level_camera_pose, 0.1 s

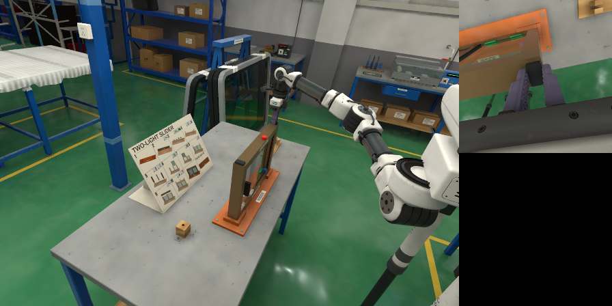R 256 498 1116, 0 100 1, 44 -1 90, 20. Base. Camera 804, 5 53 85, 100 -9 0
R564625529500600501544499590020 B500500500

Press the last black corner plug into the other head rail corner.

R564625529500600500544500590031
